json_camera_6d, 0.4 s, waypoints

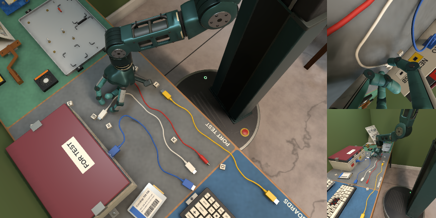R -178 -19 847, -39 77 50, -45 32 -83, 36, tips 0 30 106, 22 13 152, -21 12 153. Base. Camera 1594, -3 -34 -94
{"arm": {"position": [-0.178, -0.019, 0.847], "rotation": [0.805, 0.548, -0.226, -0.450, 0.317, -0.835], "gripper": 0.036, "thumb": [0.000, 0.030, 0.106], "index": [0.022, 0.013, 0.152], "middle": [-0.021, 0.012, 0.153]}, "base": [0.000, 0.000, 0.000]}

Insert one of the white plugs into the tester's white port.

{"arm": {"position": [-0.181, -0.025, 0.823], "rotation": [0.833, 0.510, -0.215, -0.413, 0.315, -0.854], "gripper": 0.037, "thumb": [0.000, 0.030, 0.106], "index": [0.022, 0.012, 0.152], "middle": [-0.021, 0.013, 0.152]}, "base": [0.000, 0.000, 0.001]}
